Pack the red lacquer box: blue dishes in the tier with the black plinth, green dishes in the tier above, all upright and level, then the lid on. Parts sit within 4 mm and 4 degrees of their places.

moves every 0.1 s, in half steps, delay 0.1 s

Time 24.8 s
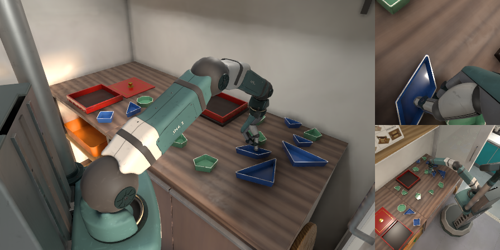C534 R573655443547580462437560550000t544542622i521549622m505541564e513560392

hold
hold
R500474500
R498446506
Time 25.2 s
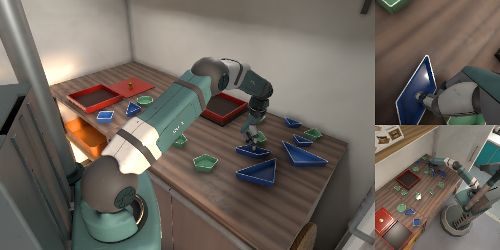C534 R573655443547580462437560550000t548548619i521549622m505541564e513560392

R487422528501502498500t499500500
R470418555505506497500t496497501
R449446585509510492500t495496502
R434478606513514490500t495496502
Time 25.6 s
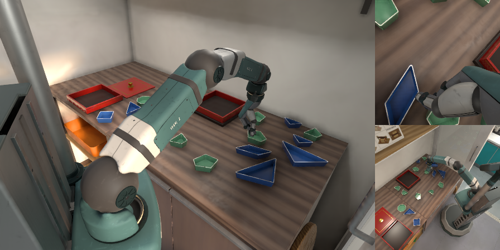C534 R570641449547580463439560552000t546548619i521549622m505541564e509556393

R426498615516516493500
R423498618518516494500t498498501
R423498618519516495500
R425500617519516495500
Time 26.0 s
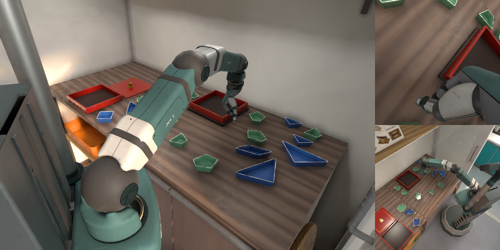C534 R556638472548581466449557564000t541544621i521549622m505541564e501559401

R428502609520516498500
R437502596518516500500
R458514564513510500500
R480526530506504499500
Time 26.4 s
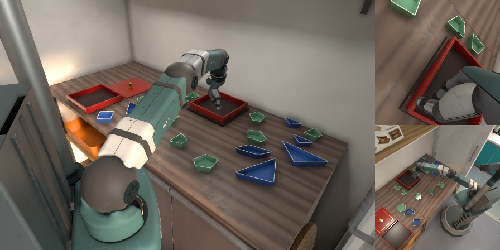C534 R539638496545585472459548577000t541543621i521549622m505541564e494570410

R495522509503502500500
hold
hold
hold
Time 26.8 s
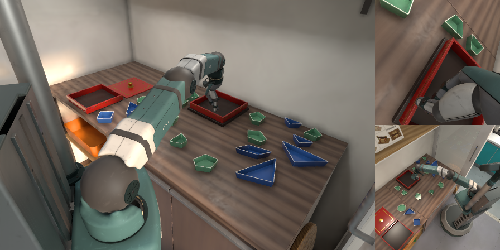C534 R538642498545585472460547579000t541543621i521549622m505541564e493574411

Rt500498501i499498500
hold
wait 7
R500516500
R500534500
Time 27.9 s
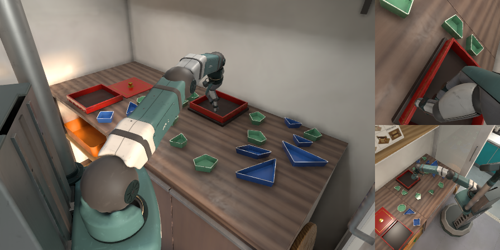C534 R538642498545585472460547579000t541541622i520547622m505541564e493574411

R497544497
R495538493
R494524485497500500500t500500499
R492510475496500502500
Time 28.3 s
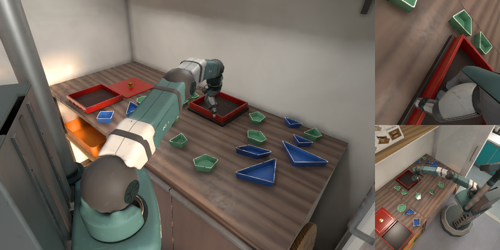C534 R538650497545585472460547579000t541541622i520547622m505541564e493575412

R488502467493500502500i501499499
R486500463493498502500i501499499
R488500464i500498499
R487500466495500503500
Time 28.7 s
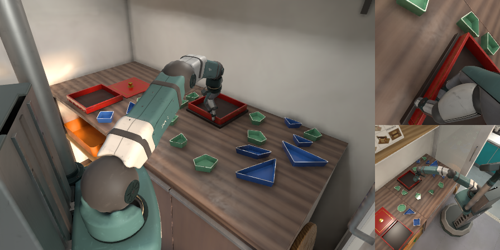C534 R536651492543585469459549577000t542541621i521549622m505541564e493569410

R486500463493500502500
R488500464493498502500
R486500463493498502500
R486502463493498502500
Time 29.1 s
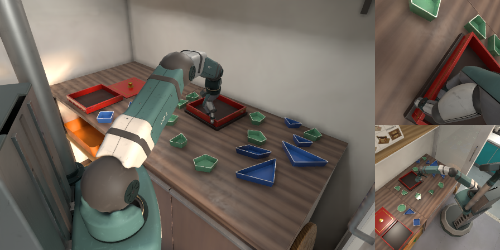C534 R534651485542584466458551575000t542541621i520549622m505541564e492562407

R488502464493498502500
R486502463493498502500
R486504463493498502500t501500501
R488504461493500502500i501500500
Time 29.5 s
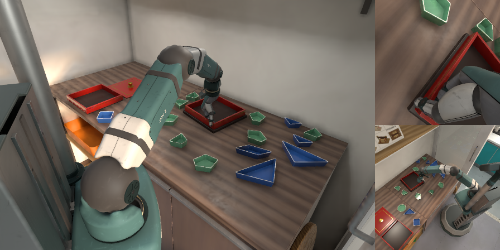C534 R532650479541584463458553574000t542541621i520548622m505541564e491557405

R488504461493498502500
R488504461493498502500t500501500
R486506460493498502500t500501499
R489506460493498502500t500501499i500499500
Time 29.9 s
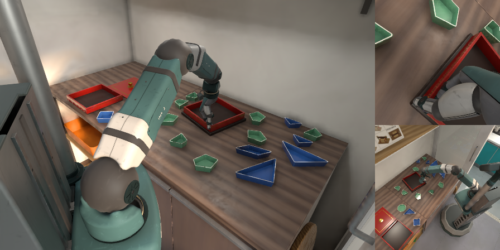C534 R529650473539583460457555572000t544541622i521549622m505541564e490553403

R489506460492498504500t500501499
R489506460492498504500t500500499
R487506459i500499499
R489506457493498502500t501498500
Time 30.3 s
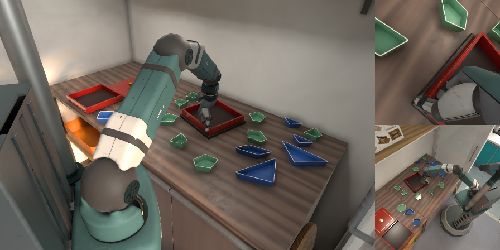C534 R527650466537582457457557570000t544542620i520550622m505541564e490549400

R489508457492498504500t501499501
R489508460492498504500
R487508459492498504500i500499499
R489508457
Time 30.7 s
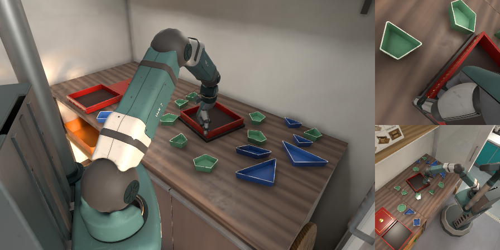C534 R525650460536581454456558568000t545541621i520551622m505541564e489545398

R490510458493498502500
R491510461492498504500
R493512471i501497499
Ri501498500
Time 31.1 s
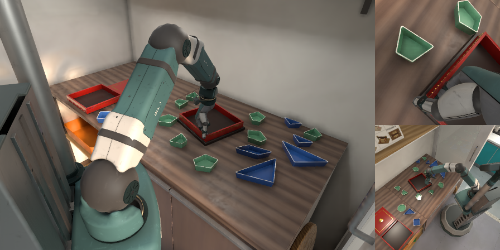C534 R523650454535580451455560567000t545541621i520552623m505541564e488542396

hold
R499510486
R500510487
R502508491
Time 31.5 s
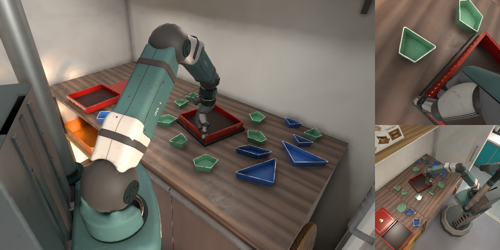C534 R523650453534580451455560566000t545541621i520551623m505541564e488542395

R504504495
R505484497
R498460499500494500500
R470442517501474498500
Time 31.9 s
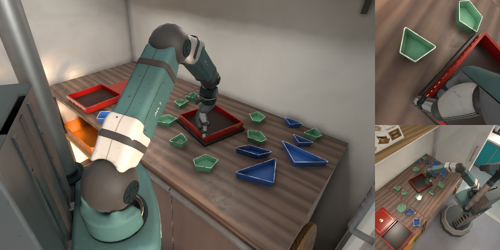C534 R523648453534580451454560566000t545541621i521553624m505541564e488542395

R436442540504452498500
R405464565504430498500
R388486573505418497500
R380498577505414497500
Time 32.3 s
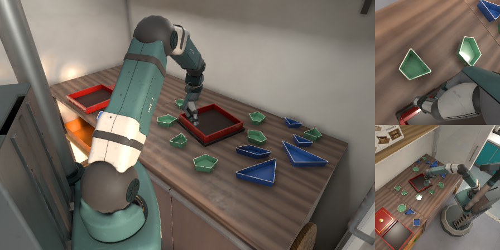C534 R509639464551580470434560545000t545541621i521551623m505541564e481538394

R378500576505414497500
R379500574505416497500
R381500573507418495500
R382500571507420495500
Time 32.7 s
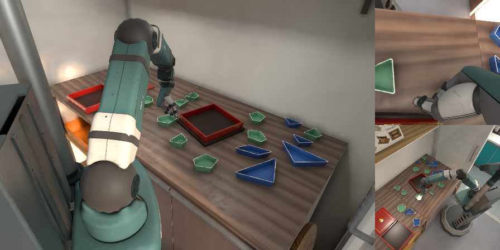C534 R484638481561579508421561501000t545541621i521551623m505541564e468540400

R382500571508420494500
R380500570508420494500
R383500570508422494500
R384500568508424494500
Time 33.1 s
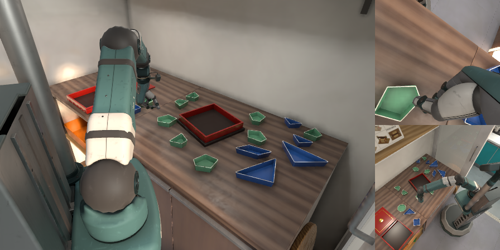C534 R459638497548575545435565461000t545541621i521551623m505541564e457546405

R384502568509426492500
R386500569509428492500
R391504566509432492500
R407520556508442494500
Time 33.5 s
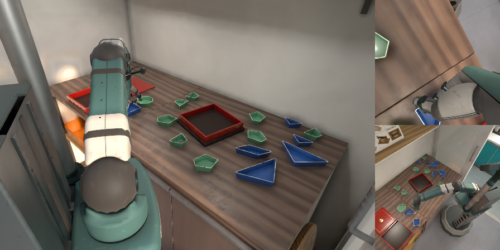C534 R434638512522571567466570437000t545541621i521551623m505541564e446557411

R432536542507456495500
R464544522505476497500
R488540508
R500522500
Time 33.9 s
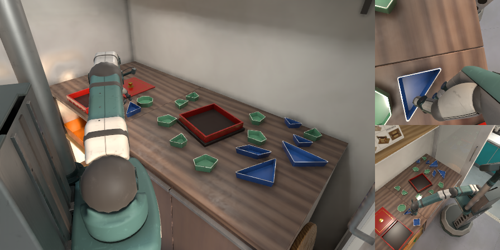C534 R421645520505568573486573433000t545541621i521551623m505541564e440573416

R500508500
hold
hold
R501516498t501500500
R501532498
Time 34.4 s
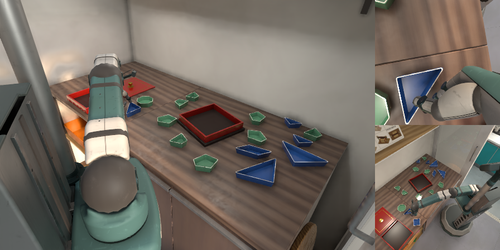C534 R421647520505567574485574434000t545541621i521551623m505541564e440574416

R503540500500500500500
R502536501
R500522500t501500499
R498508499
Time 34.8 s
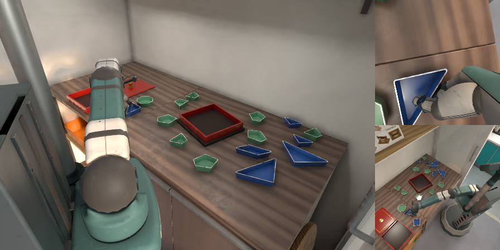C534 R421654520505567574485574434000t546541621i521551623m505541564e440577417

hold
hold
Rt488512497i500497498
hold
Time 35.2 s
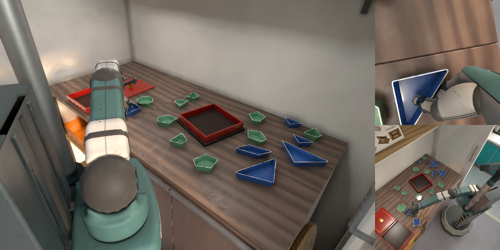C534 R421656520505567574485574434000t547541620i521551623m505541564e440577417

Rt490509498
Rt490507498i500498500
Rt490509498i500497500
Rt490508499i500496499
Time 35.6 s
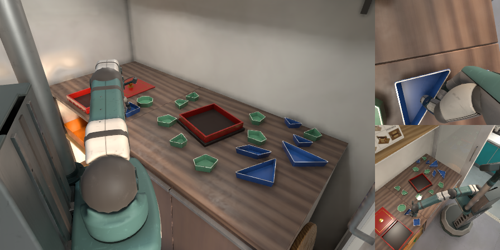C534 R421656520505567574485574434000t536550619i521549622m505541564e440577417

R500500500t490507499i500494498
Ri500493497
hold
hold
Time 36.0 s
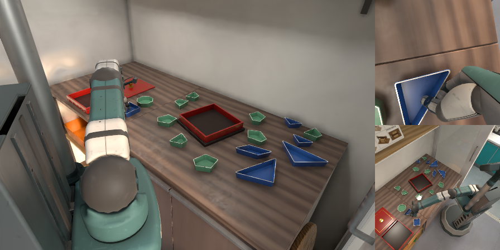C534 R421655520505567574485574434000t535550620i521549622m505541564e440577417

R500476500
R503448500
R507412498500502500500
R520396491499508502500
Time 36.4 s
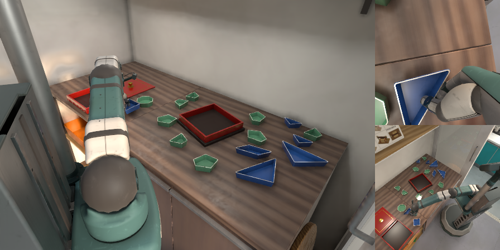C534 R421651520505567574485574434000t536550620i521549622m505541564e440574417

R556412476497526503500
R593448460495544506500
R614478449495554506500
R621494447495558506500
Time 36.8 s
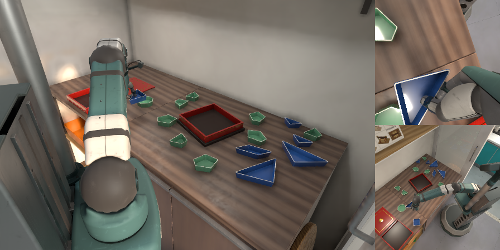C534 R436634514519569570469572438000t536550620i521549622m505541564e445560412

R624498447492560506500
R624500447492560506500
R626500448493562505500
R627498446495562506500
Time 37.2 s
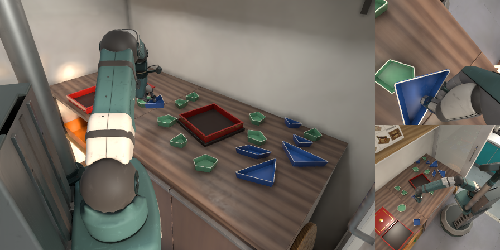C534 R462634502543573553442568454000t536550620i521549622m505541564e456548407

R626498448495564506500
R627498446495564506500
R628500445495566506500
R628500445495566506500
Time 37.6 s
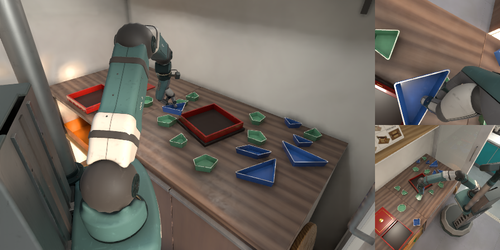C534 R489634490559576527425564484000t536550620i521549622m505541564e467543403

R628498445496566505500
R627498444496566505500
R617500446496562505500
R599502455496552505500
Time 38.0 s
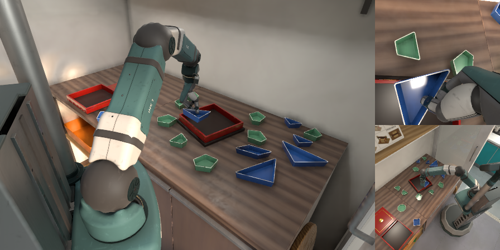C534 R516634478561579496423561519000t536550620i521549622m505541564e479542400

R565512471499534502500
R533522485499516502500
R509518495500506500500
hold
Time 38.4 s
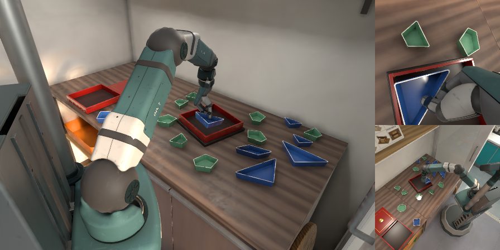C534 R527637472557580481428560535000t536550620i521549622m505541564e486545399

hold
hold
R498514499497502500500
R497526497496504502500
